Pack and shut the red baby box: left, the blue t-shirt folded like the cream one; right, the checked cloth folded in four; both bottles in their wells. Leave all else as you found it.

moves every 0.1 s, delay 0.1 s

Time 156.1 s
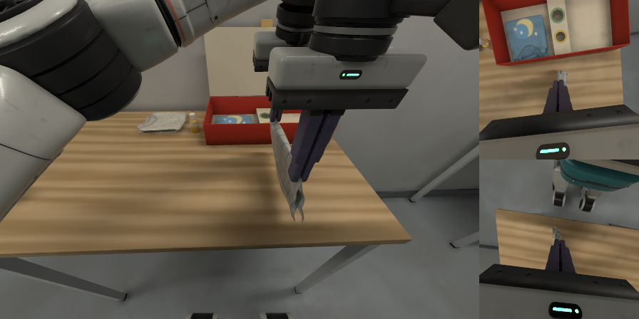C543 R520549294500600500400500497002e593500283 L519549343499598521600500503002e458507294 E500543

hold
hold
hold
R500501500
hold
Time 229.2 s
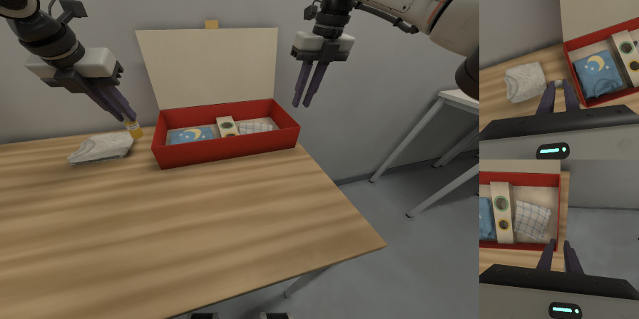C543 R544552370494599508599505514024e568504294 L420548352498591542600500505020e377521273 E500543

L515481502500504501500e510486507
L525488505500505500500e513489510
L534492507501506500500
L542495509501506500500
L547497510500507499500
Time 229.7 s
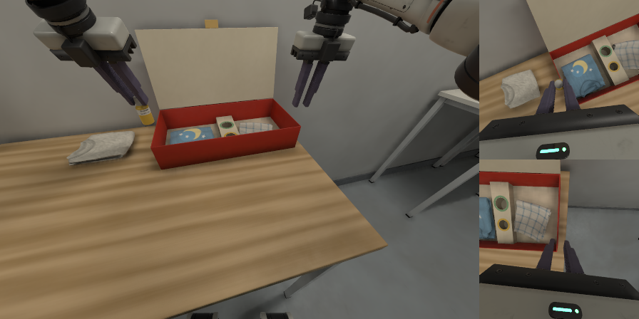C543 R544551370494599508599505514024e568504294 L436541355501591542600501495020e386515281 E500543

L548499510500507500500
L546501510501506500500
L546504510501505500500e528495516
L546507510500505499500e529495515
L544508509500505499500
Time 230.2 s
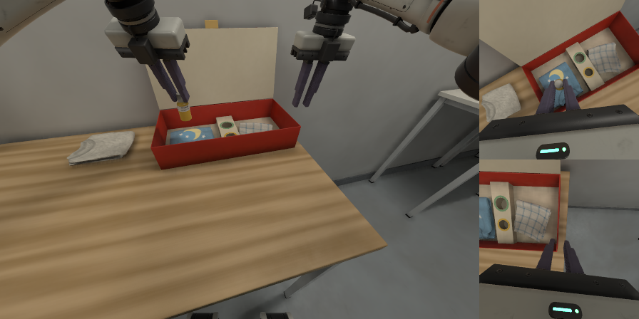C543 R544552370494599508599505514024e568504294 L462543360506591541599500484020e403512291 E500543

L541510509501505500500
L538511508501505500500
L534512507500504500500
L529514506501503499500
L525516505501503499500
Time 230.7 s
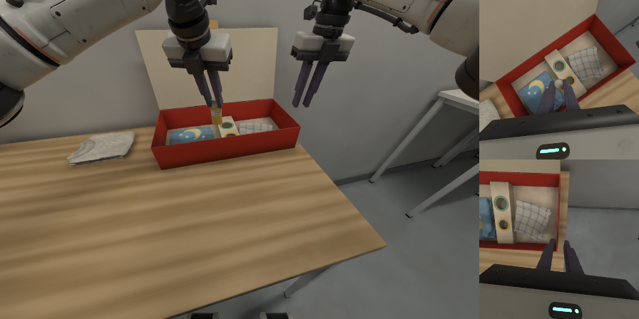C543 R544552370494599508599505514024e568504294 L482550364509591541597500476020e417514297 E500543

L520517504500503500500
L515518503500502500500
L508515502
L503512500500501500500e498503500
L500510500500501500500
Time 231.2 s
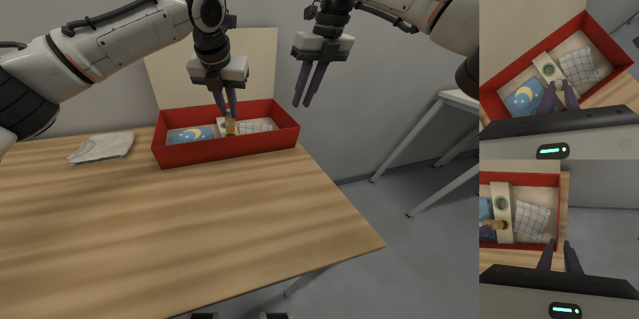C543 R544552370494599508599505514024e568504294 L489558365511591541596500473020e421518299 E500543

L500508500
hold
hold
hold
hold
L500501499
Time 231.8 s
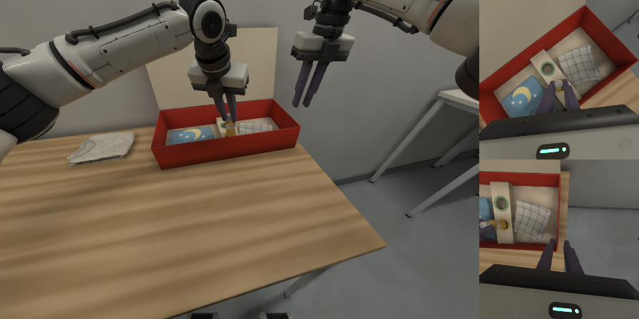C543 R544552370494599508599505514024e568504294 L489561365511591541596500473020e420519299 E500543

L499501499
L499502499
L500503500
L500504500
L500505500
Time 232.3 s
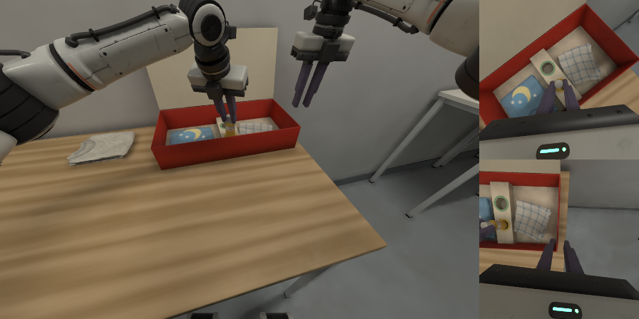C543 R544552370494599508599505514024e568504294 L489562365511591541596500473020e420520299 E500543

L500505500
L500505500
hold
hold
hold
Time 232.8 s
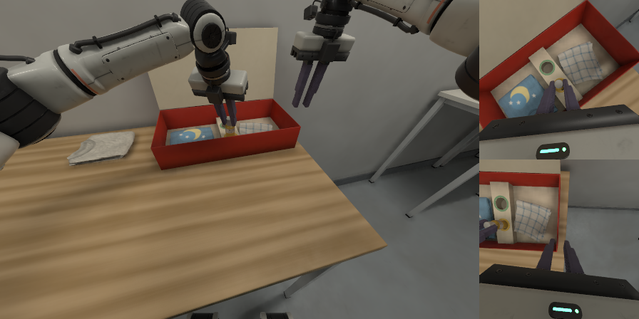C543 R544552370494599508599505514024e568504294 L489564365511591541596500473020e419521299 E500543

L501502500
L501504500
L500505499
L499506500
L499507500
L500507500
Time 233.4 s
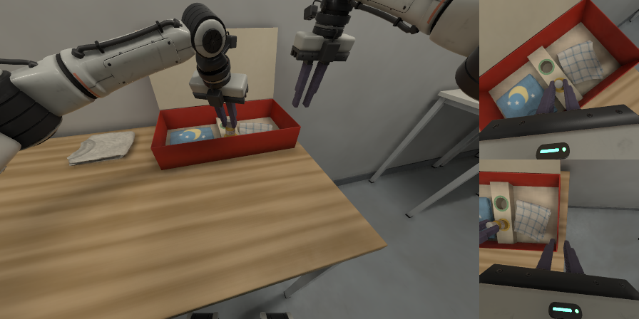C543 R544552370494599508599505514024e568504294 L489566365511591541596500473020e419523300 E500543

L500505500
L500504500
hold
hold
hold
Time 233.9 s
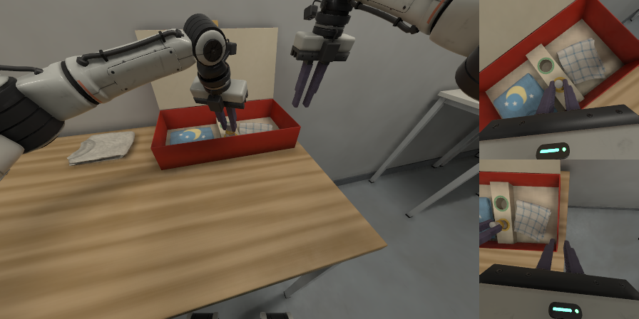C543 R544552370494599508599505514024e568504294 L489569365511591541596500473020e419524300 E500543

L500500500500500500510
L500500500500500500508
hold
hold
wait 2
L500499500500500500510
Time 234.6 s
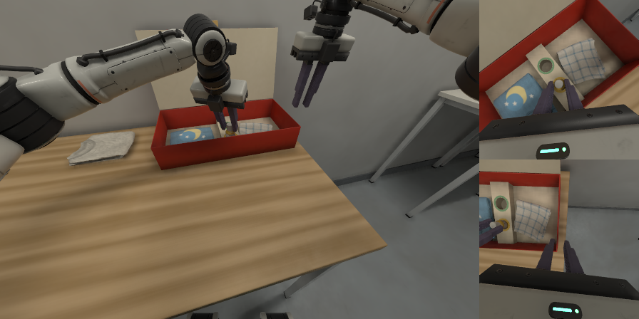C543 R544552370494599508599505514024e568504294 L489569365511591541596500473028e419524300 E500543

L500498499
L500493497500500500512
L499486495
L498486495
hold
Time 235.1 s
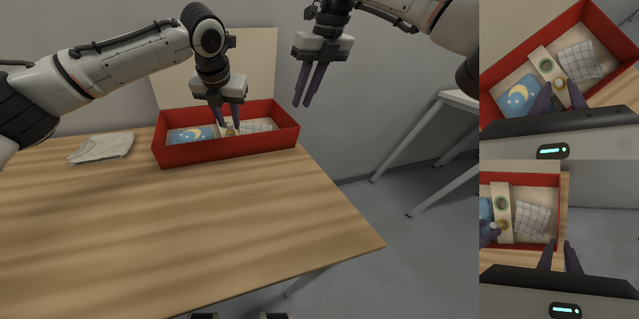C543 R544552370494599508599505514024e568504294 L489564363511591541596500473040e418521299 E500543

hold
L500500500
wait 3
L497491497500499500500
L493481495500498500500
L490476494500497500500
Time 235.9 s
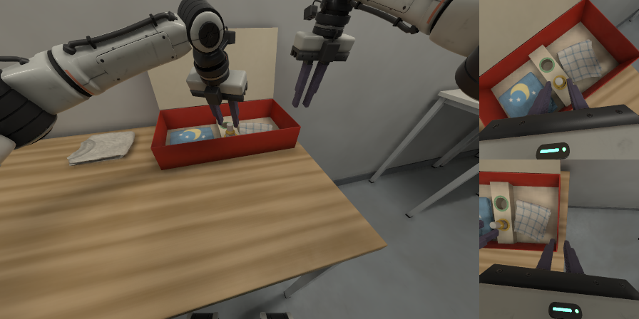C543 R544552370494599508599505514024e568504294 L488561362511591541596500474040e417519298 E500543

L488478493500497500503e493486495
L486484493500497500500
L482490492499497500500
L478494492499496500500
L475496492500496500500
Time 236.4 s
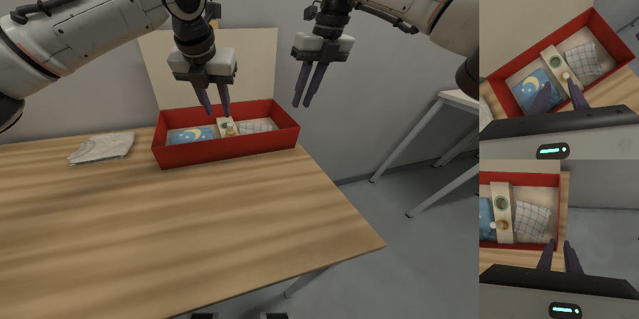C543 R544552370494599508599505514024e568504294 L479552358509591541598500480043e411515296 E500543

L471497490500496500500
L466497490500495500500
L461498489499495500500e472499485
L458498488499495500503
L456498487500494501500
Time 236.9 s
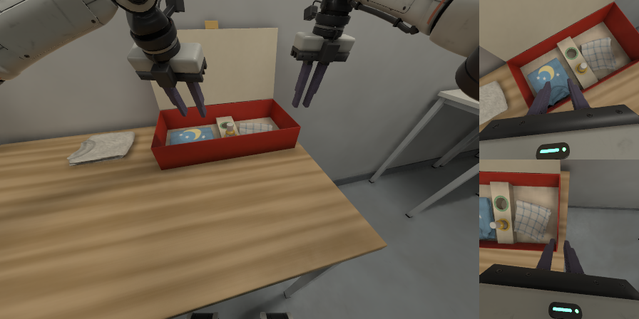C543 R544552370494599508599505514024e568504294 L461550353505591542599500488043e395516288 E500543

L454498486500494501500
L453499486499494500500
L453500485499494500500
L453500484499494501500
L453500483500493500500e474504470
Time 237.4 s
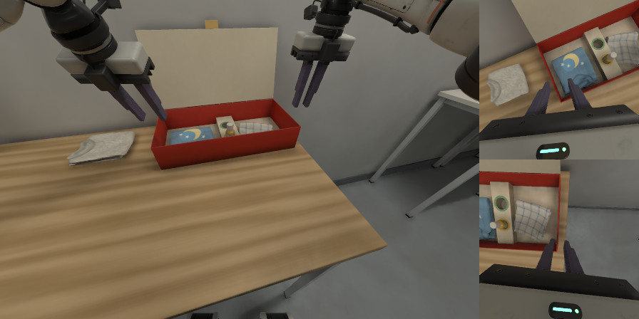C543 R544552370494599508599505514024e568504294 L435549345500591542600500500046e378520275 E500543

L454500482500493500500
L454501480499494500503
L453502478499494501500
L452501477499493501500
L453501476500493500500
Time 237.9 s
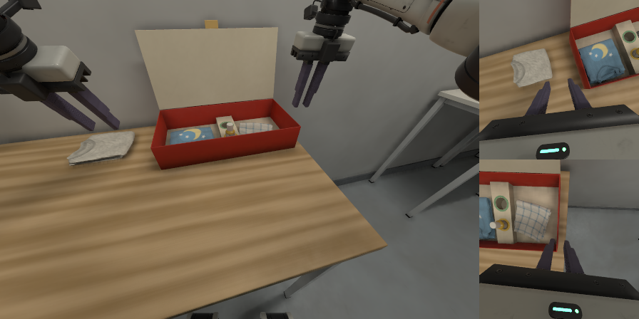C543 R544552370494599508599505514024e568504294 L409550334495591542599500512046e366525256 E500543

L454502475500493500500
L455502473499493500500
L457502473499493500500
L458502473500494501500
L459502472500494501500
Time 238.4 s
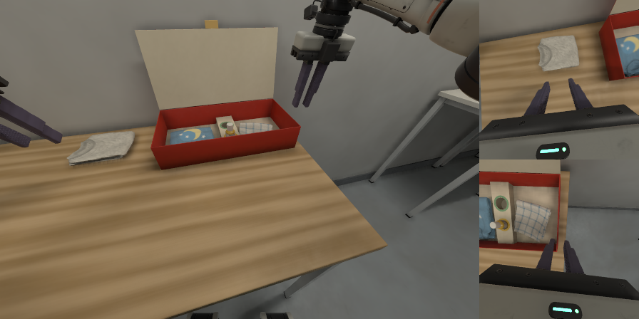C543 R544552370494599508599505514024e568504294 L384551320490591541597500525049e359531235 E500543

L460502470499494500500
L461502468499494500500
L463503465500494500500
Re500500500 L465503464500495501500e503514467
L467503463499495501500
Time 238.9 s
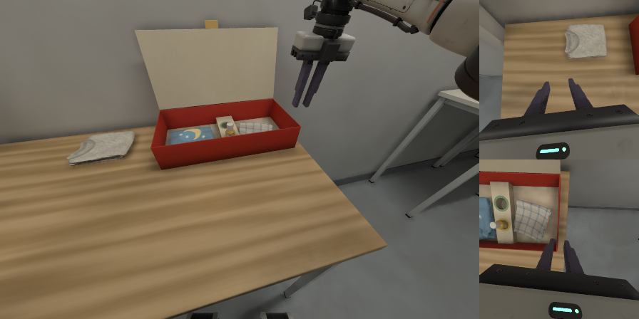C543 R544552370494599508599505514024e568504294 L362552302485591540594500535049e359537215 E500543

L470504463499495500500
L474503463500495500500e509503464
L477503464500495500500e511499462
L481503466499495500500e512495465
L485504468499496500500e514491466
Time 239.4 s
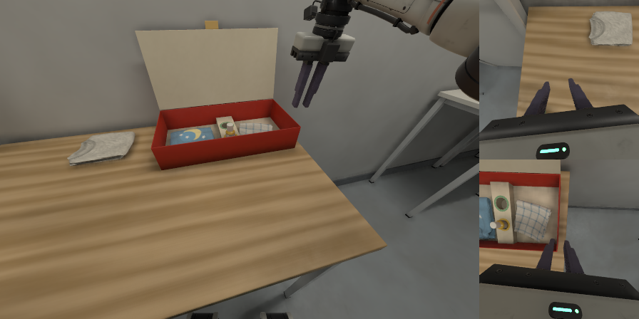C543 R544552370494599508599505514024e568504295 L347554282482591538590500544049e364539196 E500543

L489504468500497500500e517490465
L491504468500496501500e519490465
L493504469500496501500e519494471
L495504470500497500500e517503476
L496504471500498500500
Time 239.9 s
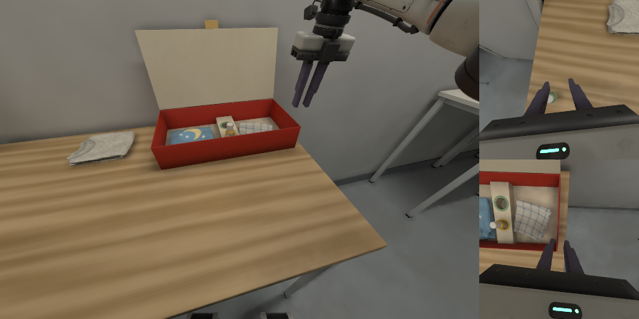C543 R544552370494599508599505514024e568504294 L341556264478591537587500550049e374537178 E500543

L497504473500498500500
R500500500 L499504475500498499500
L500504479499498499500
L500503488
L500501496
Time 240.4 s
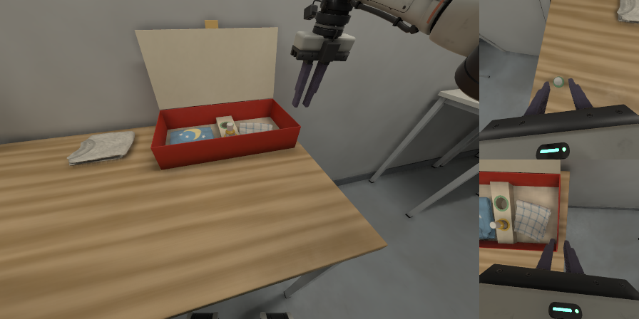C543 R544552370494599508599505514024e568504294 L340558251478591536585500553049e381540170 E500543

hold
hold
L499505501500500500497
L497510502
L496513503
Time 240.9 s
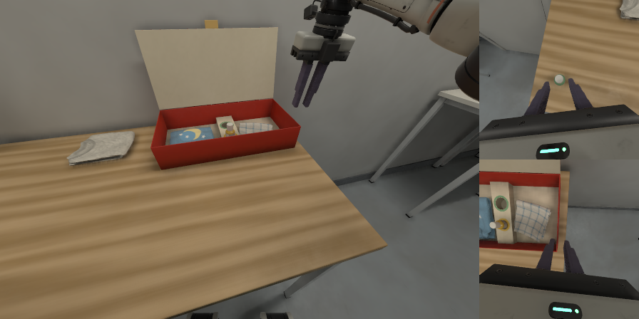C543 R544552370494599508599505514024e568504294 L340560251478591535585500553049e381540170 E500543

L497515503
L497516504500500501495
L496515505500500501494e500508501
L497513505
L498511504
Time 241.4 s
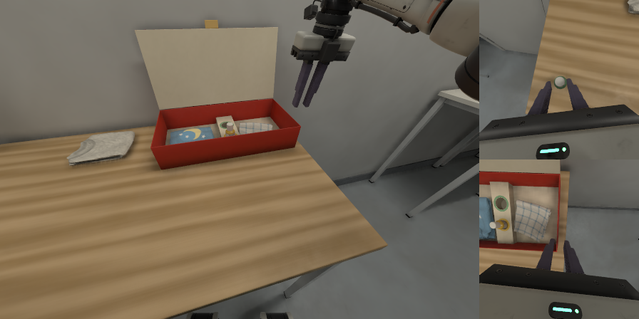C543 R544552370494599508599505514024e568504294 L338568253477591535585501553040e382543170 E500543

L499506502
hold
hold
L500500500500500500494
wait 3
L500499500500500500494
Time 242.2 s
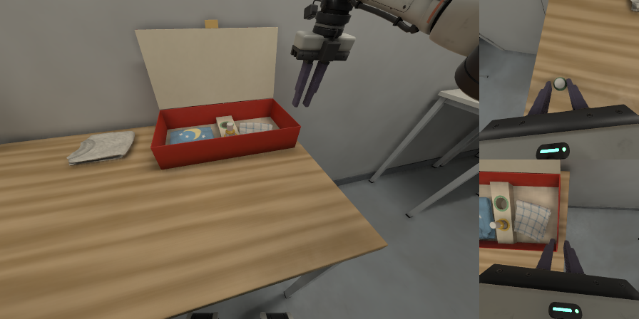C543 R544551370494599508599505514024e568504294 L337570254477591535585501553034e382544170 E500543

hold
L500500500500500500494
hold
L500501500500500500494
hold
L500500500500500500494
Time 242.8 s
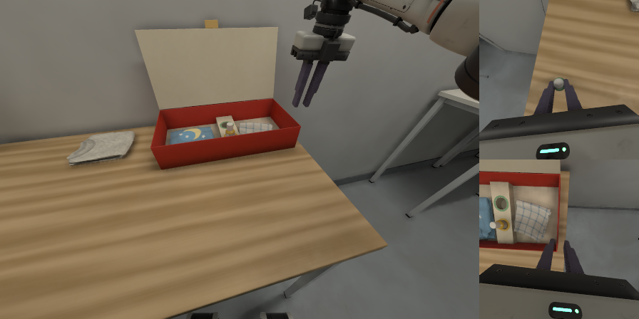C543 R544551370494599508599505514024e568504294 L337570254477591535585501553024e382543170 E500543

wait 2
L500494500
L499487500
L499485501
L500486503
L501487508500501500500
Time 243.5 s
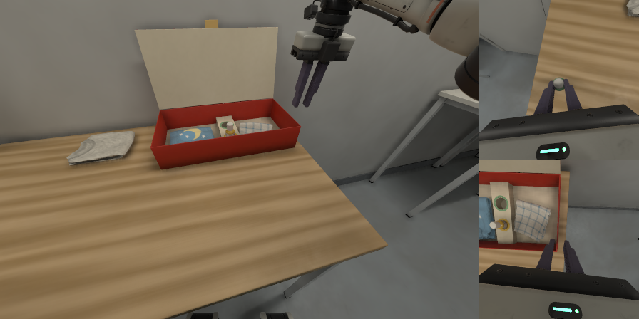C543 R544551370494599508599505514024e568504294 L337564254477591535585501553024e380541171 E500543

L503488513501502500500
L505489521500503500500
L507490529500503500500
L510491535500503500500e481492525
L513491538501504500500e481494527
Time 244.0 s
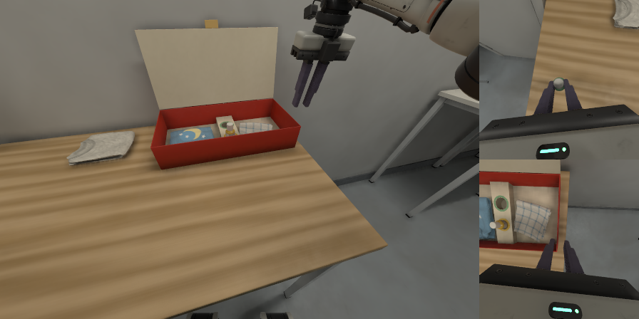C543 R544552370494599508599505514024e568504294 L341558267479591536587501549024e372536181 E500543

L515491537501504500500e481495529
L516492536500504500500
L518492535500504500500
L521492535501504500500
L524492536501505500500
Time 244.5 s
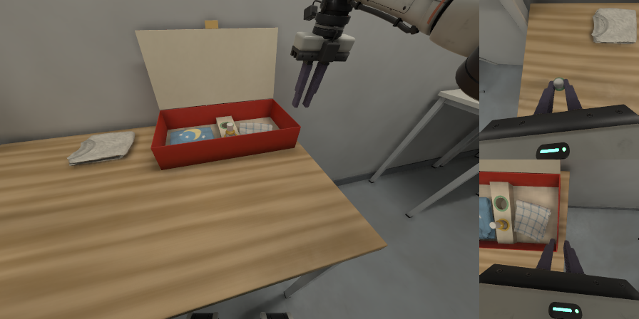C543 R544552370494599508599505514024e568504294 L351554287482591538591500542024e363533198 E500543

L527492537501505500500
L530492538500505500500
L532493539500505500500
L533494538500505500500
L535493538501505500500
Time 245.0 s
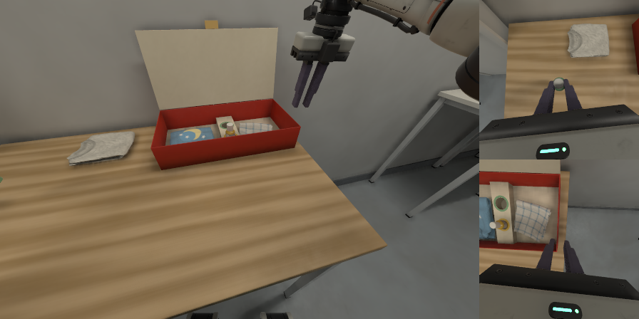C543 R544552370494599508599505514024e568504294 L368550308486591539594500533024e358532223 E500543

L536492537501506500500
L537493536500506500500
L538493535501506500500
L539492534501507500500e514495545
L540492534501507500500e516492542
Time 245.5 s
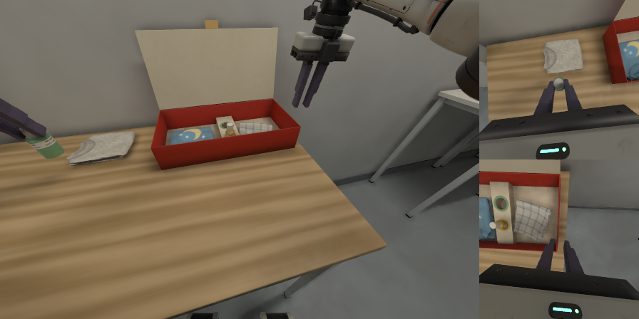C543 R544552370494599508599505514024e568504294 L388546328491591541598500522024e363532252 E500543

L542492534501507500500e517488537
L543493533500507500500e519484534
L543493532501507500500e521484532
L543494531501507500500
L543495529501507500500
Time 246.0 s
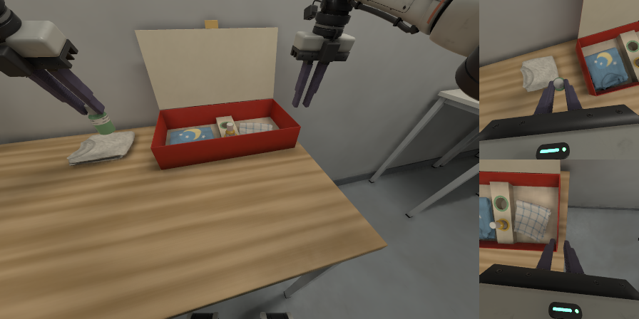C543 R544552370494599508599505514024e568504294 L412542346496591542600501509024e375524272 E500543

L543496528501507500500
L543498527501507500500
L544500526501507499500
L544501525501507499500
L543502524500506500500e531493520
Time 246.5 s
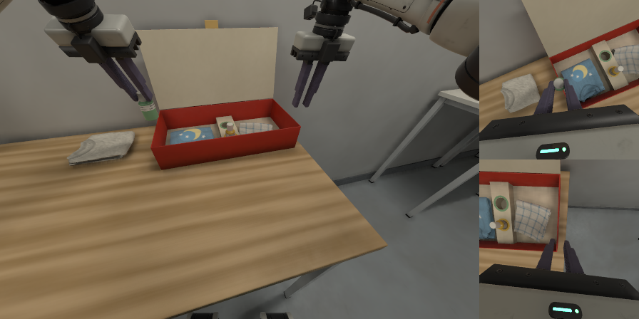C543 R544552370494599508599505514024e568504294 L437541361502591542600500495024e392521287 E500543

L543502523501506500500e531493518
L541503521501506500500e531495516
L539504520501505500500
L537504518501505500500
L535504516501505500500
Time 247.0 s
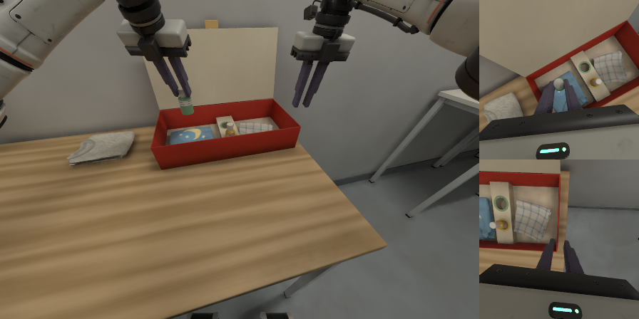C543 R544552370494599508599505514024e568504294 L459544372506591541599501485024e410518296 E500543

L533506515501505500500
L531508514501504500500
L529511513500503499500
L527513512500503499500
L524515510501503500500
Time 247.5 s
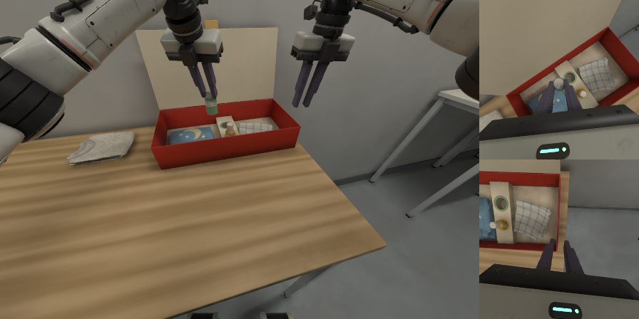C543 R544552370494599508599505514024e568504294 L476549380510591541597500477024e426519300 E500543

L520515508501503500500
L515514506
L510513504500502500500
L507512502
L504511502
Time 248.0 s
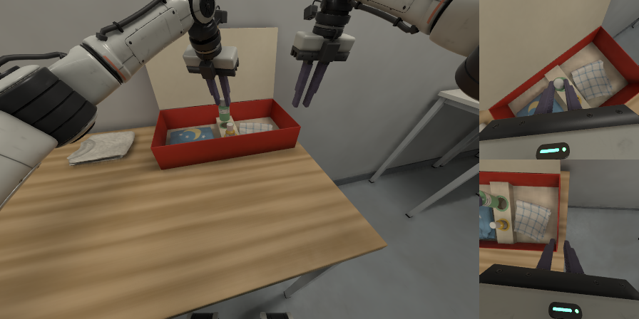C543 R544552370494599508599505514024e568504294 L484557383511591541596500473024e432522301 E500543

L502511501
L501510501500501500500
L501506500
hold
L500499500
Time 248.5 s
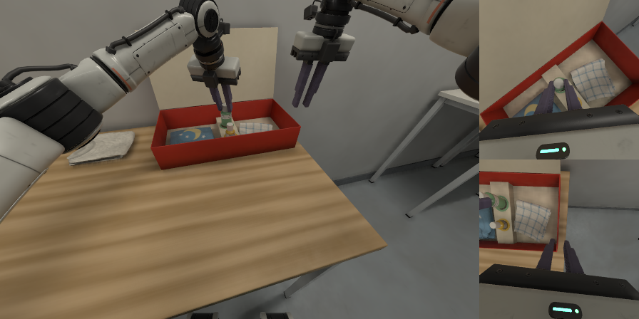C543 R544552370494599508599505514024e568504294 L485561383511591541596500472024e432525302 E500543

hold
hold
L501500499
L501501498
L500502499
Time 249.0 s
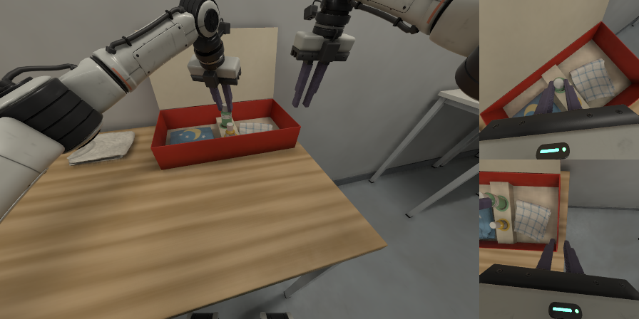C543 R544552370494599508599505514024e568504294 L485561383511591541596501472024e431525302 E500543

L499503500
L500504500
L500504500
L500505500
L500505500
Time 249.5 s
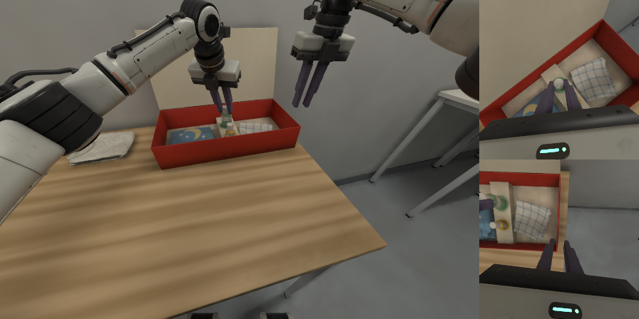C543 R544552370494599508599505514024e568504294 L485563383511591541596500472024e431526302 E500543

L500503500
hold
hold
L500501500
L500503500
L500505500
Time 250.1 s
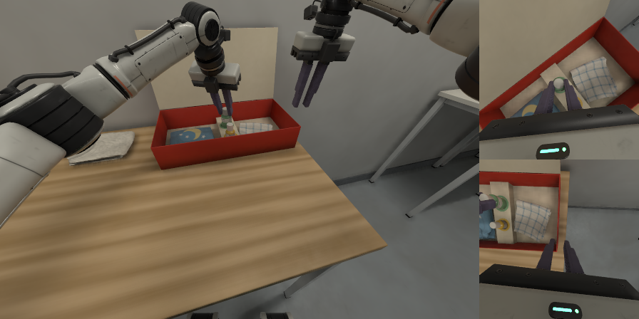C543 R544552370494599508599505514024e568504294 L485565383511591541596500472024e431527302 E500543

L500506500
L500507500
L500507500
L500505500
L500503500
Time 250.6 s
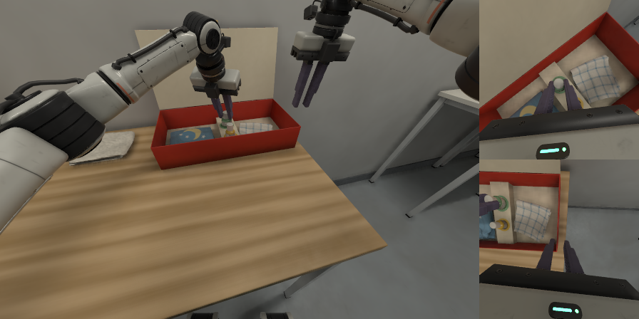C543 R544552370494599508599505514024e568504294 L485568383511591541596500472024e430529302 E500543

L500502499
hold
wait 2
L500500500500500500510
L500499500500500500508
hold
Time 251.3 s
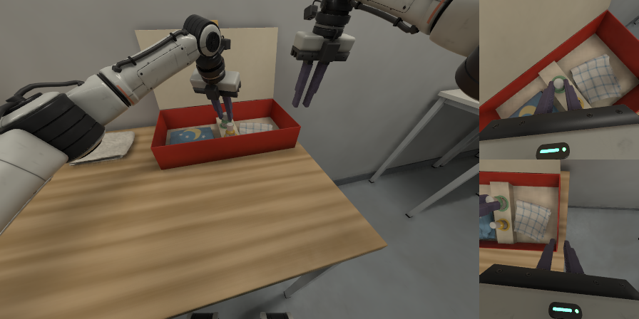C543 R544552370494599508599505514024e568504294 L485569383511591541596501472024e429530302 E500543

hold
hold
hold
L500500500500500500510
L500498500
L499493498500500500512
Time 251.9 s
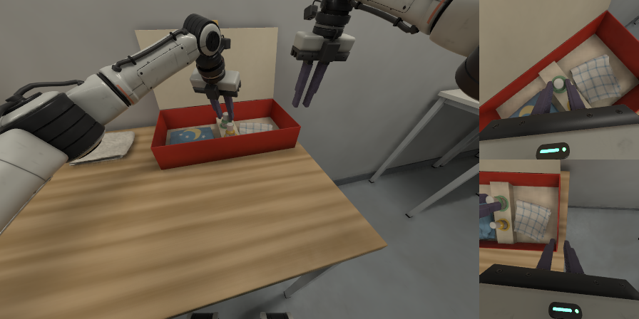C543 R544552370494599508599505514024e568504294 L485569383511591541596500472032e430530302 E500543

L499485495
L499483495
L499487497500499500500
L499491498
L499491498500499500500
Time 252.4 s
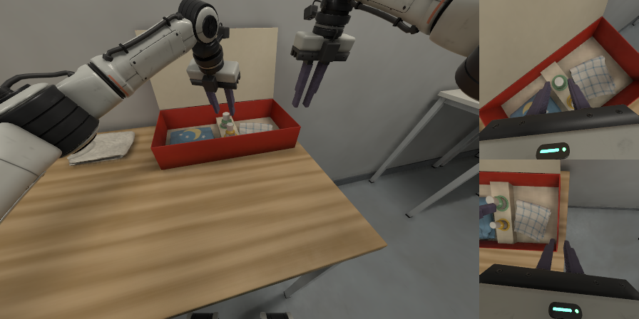C543 R544552370494599508599505514024e568504294 L484562381511591541596500473044e429526302 E500543

L498490497
L497490496500499500500
L496489495
L495489494500499500500
L493489494500498500500
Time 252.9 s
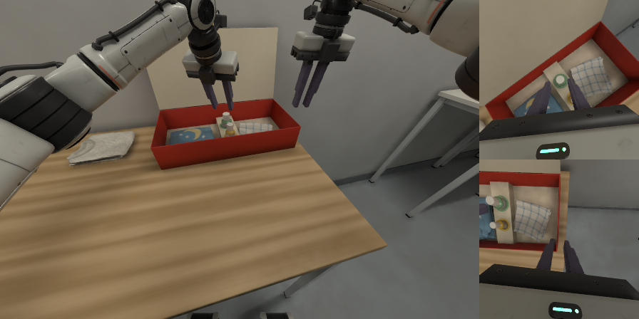C543 R544552370494599508599505514024e568504294 L483556379510591541597500475044e427524301 E500543

L492490493500498500500
L491491491500498500500
L490492490500498500500
L491494492499498500500e490495497
L496498496
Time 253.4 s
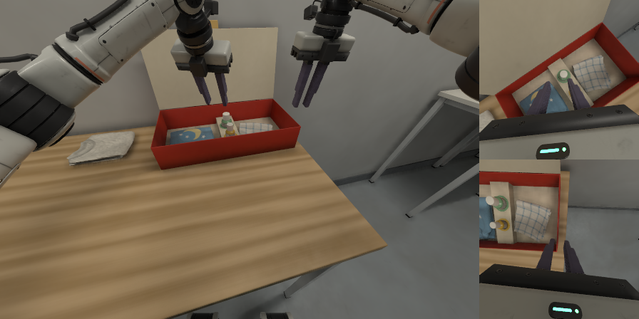C543 R544552370494599508599505514024e568504294 L478551374509590542598500479044e422522300 E500543

hold
hold
L500500500
R500498501501500500500 L495498496500499500503
R499496503504500500500 L486496489500496500500
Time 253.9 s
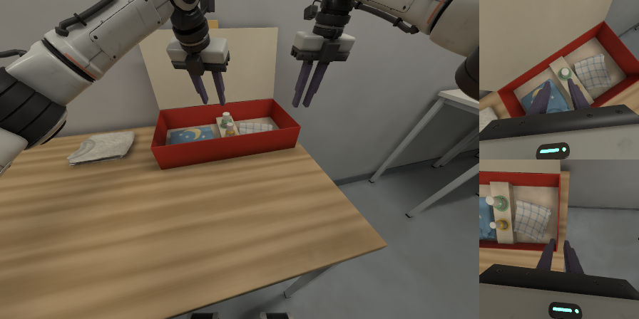C543 R544551370494599509599505514024e568504294 L476550373508591541598500480044e420522300 E500543

R498493504506500501504 L476494482500495500500
R498492504507499502500 L469494478500495500500
R497491505508499502507 L464495476500494500504
R496490506509500502500 L461495474499494500500
R495488506510500502503 L459496472499494500500e461496480
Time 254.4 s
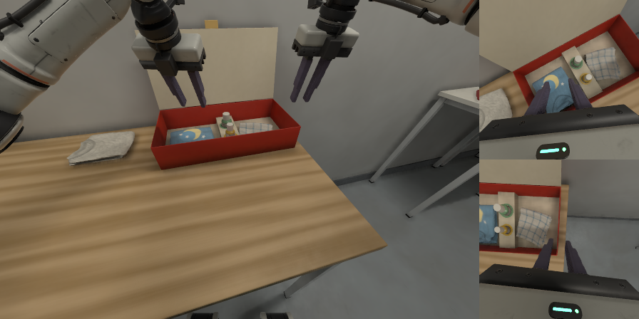C543 R542547372491597523599505516031e577500290 L459547361504590543600500490048e403524294 E500543

R494488506510499502500 L458497470499494500500e460493476
R493486507511499502503 L459497470499494500500e462492473
R493486509512500502500 L461499471499495500500e465492471
R492485509513500502504 L462500472499496500503
R490483509513499502500 L464500473499496500500
